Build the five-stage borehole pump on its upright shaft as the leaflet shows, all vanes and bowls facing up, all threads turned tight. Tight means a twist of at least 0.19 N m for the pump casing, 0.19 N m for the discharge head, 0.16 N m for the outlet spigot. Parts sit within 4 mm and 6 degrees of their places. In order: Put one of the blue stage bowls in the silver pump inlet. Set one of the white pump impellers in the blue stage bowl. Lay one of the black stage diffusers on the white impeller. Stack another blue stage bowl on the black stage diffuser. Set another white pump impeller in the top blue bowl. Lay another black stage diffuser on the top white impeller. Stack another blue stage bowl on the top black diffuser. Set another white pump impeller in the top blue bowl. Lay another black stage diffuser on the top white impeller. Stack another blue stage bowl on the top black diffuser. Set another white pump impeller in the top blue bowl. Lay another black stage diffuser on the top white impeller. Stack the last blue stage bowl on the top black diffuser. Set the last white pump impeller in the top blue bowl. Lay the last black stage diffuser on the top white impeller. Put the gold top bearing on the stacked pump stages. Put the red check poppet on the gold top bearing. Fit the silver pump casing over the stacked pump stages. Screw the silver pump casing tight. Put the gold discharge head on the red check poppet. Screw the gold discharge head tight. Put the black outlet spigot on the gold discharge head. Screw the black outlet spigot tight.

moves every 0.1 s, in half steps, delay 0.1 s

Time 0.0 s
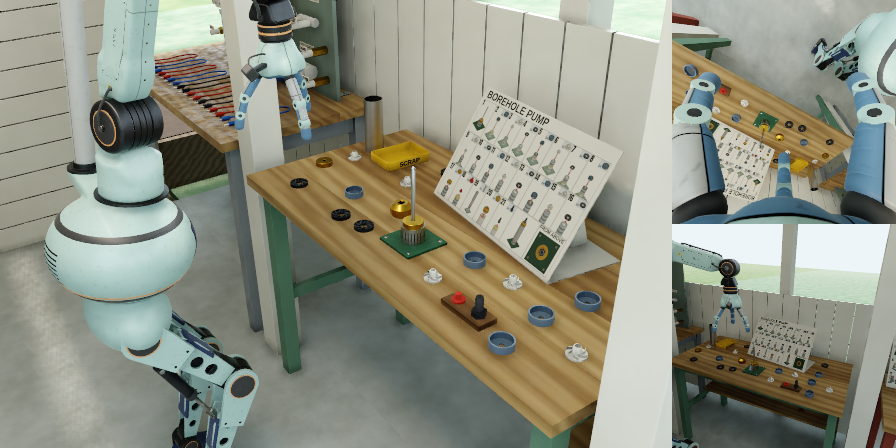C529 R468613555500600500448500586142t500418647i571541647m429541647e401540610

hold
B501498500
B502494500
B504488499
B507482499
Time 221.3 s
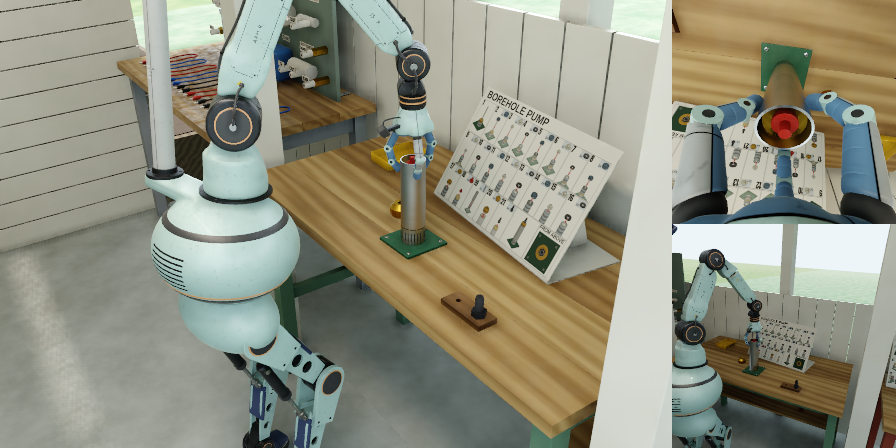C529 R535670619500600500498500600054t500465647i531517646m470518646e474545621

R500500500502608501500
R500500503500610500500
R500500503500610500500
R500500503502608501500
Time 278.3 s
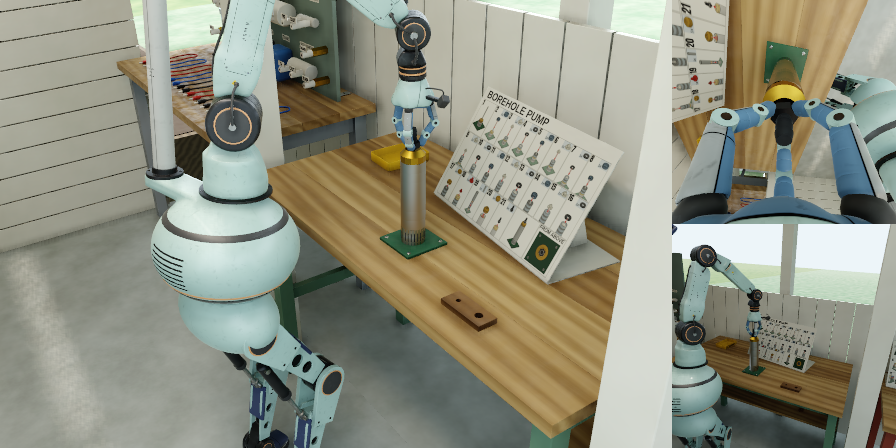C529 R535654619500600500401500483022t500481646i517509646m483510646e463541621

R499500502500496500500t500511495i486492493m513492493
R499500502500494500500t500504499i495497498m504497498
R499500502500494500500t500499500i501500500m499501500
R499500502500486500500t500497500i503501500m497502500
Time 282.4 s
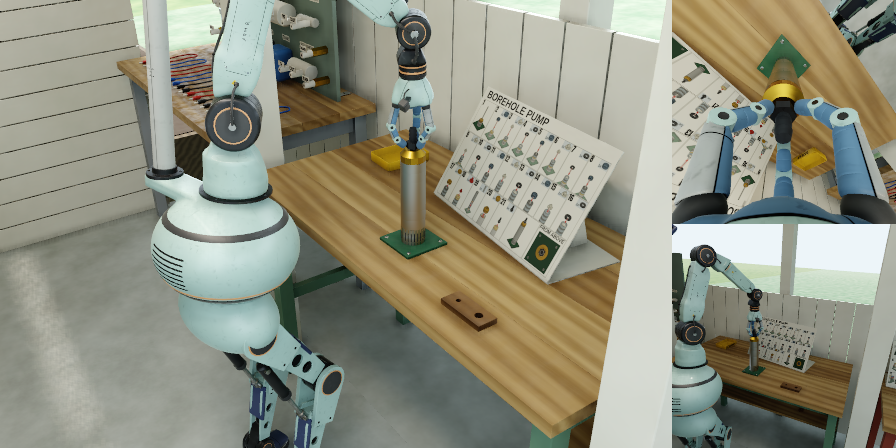C529 R535653619500600500434500575027t500479647i519511647m482510647e463541621

R500500500500548500500t500502499i499499499m502498499
R500500500500586500500t500508497i492495496m509494495
R500500500500604500500t500514494i486493492m515490491
R500500500500606500500t500517492i481490489m520487488
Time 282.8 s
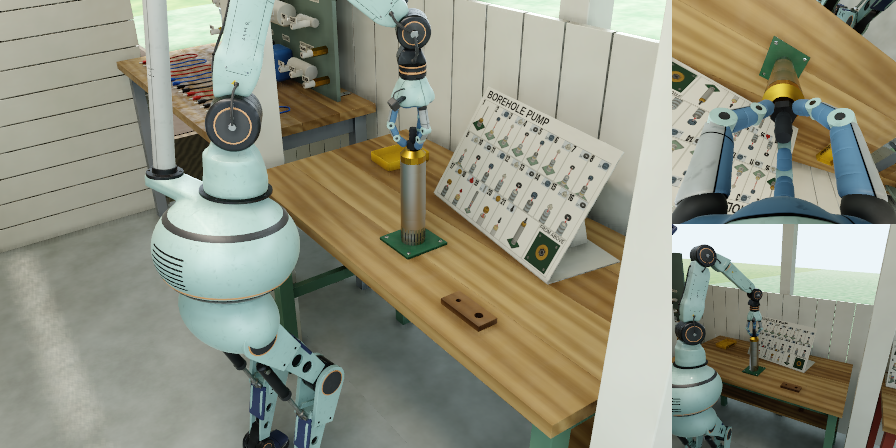C529 R535653619500600500463500593024t500479647i518509647m483511647e463541621

R500500500500608500500
R499500502500608500500
R499500502502608501500m518487489
R498500499502608501500i482491490
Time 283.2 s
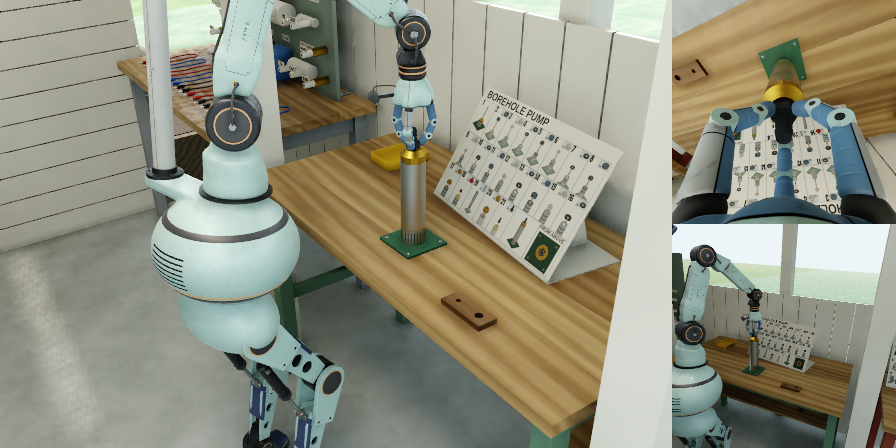C529 R535654619500600500541500591022t500481646i517509646m484510646e463541621

R498500499500608500500
R499498502500608500500
R500498500502606501500
R500500500502606501500
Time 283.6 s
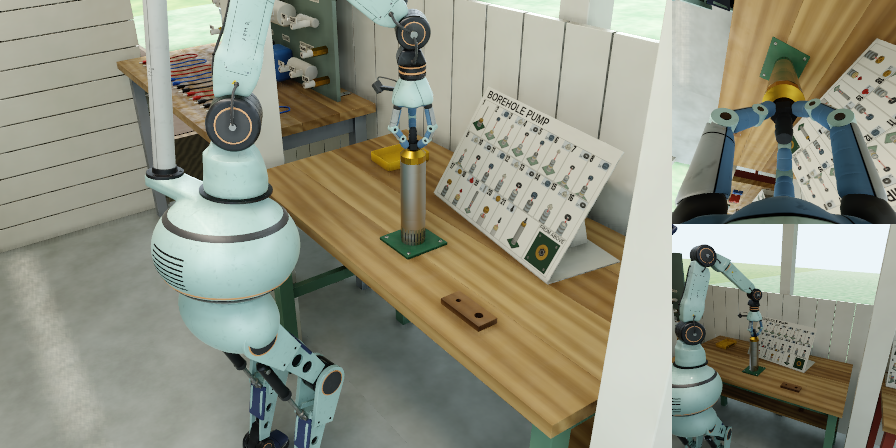C529 R535654619500600500594500533022t500481646i516509646m484510646e463541621

R499500502500606500500
R497500500500608500500
R498500499500608500500
R500500500500608500500
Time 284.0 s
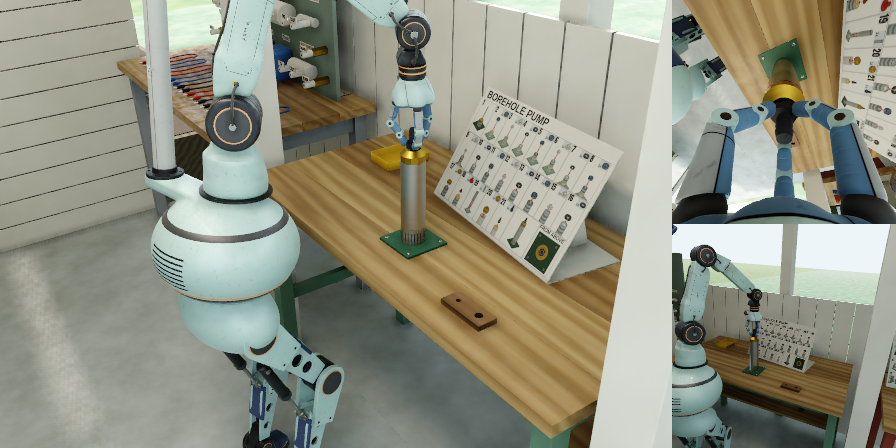C529 R535654619500600500589500455022t500481646i516510646m484510646e463541621

R499500502500610500500
R498498499502606501500
R498498499502606501500
R499500502500608500500
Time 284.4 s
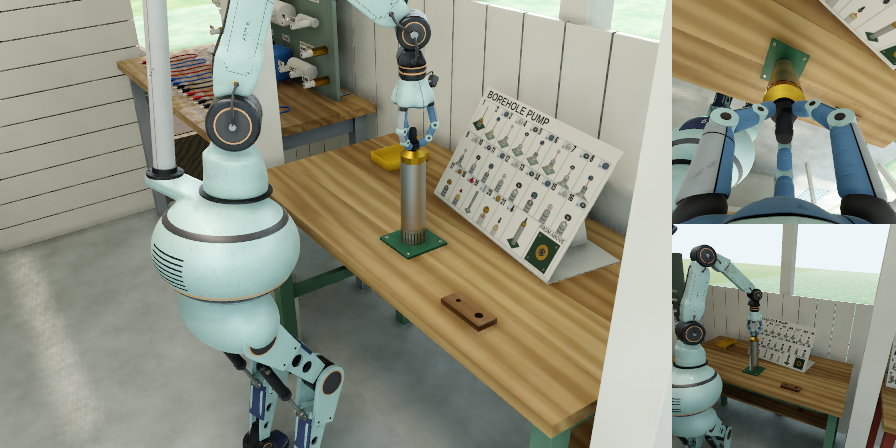C529 R535654619500600500529500404022t500481646i517509646m484510646e463541621

R499500502500608500500t500515493i481492490m518486489
R497498500500608500500
R499500502500608500500
R499500502500608500500
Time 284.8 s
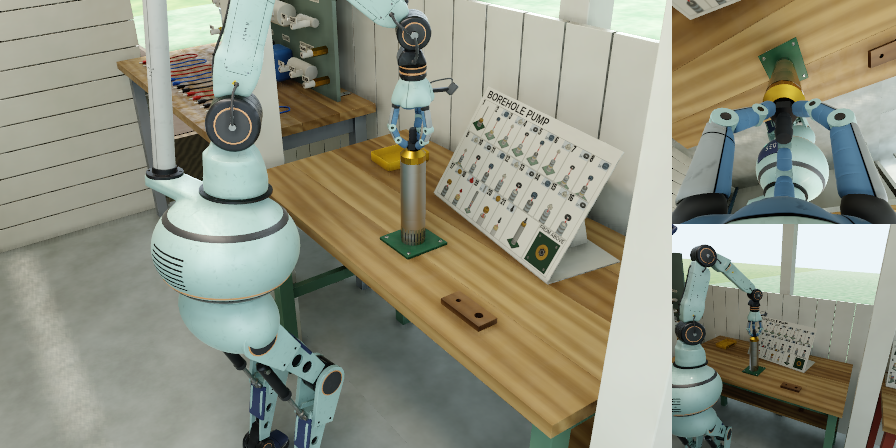C529 R535654619500600500452500413022t500481646i516509646m484510646e463541621

R497498500500608500500
R499500502500600500500
R499500502500564500500
R499498502500526500500
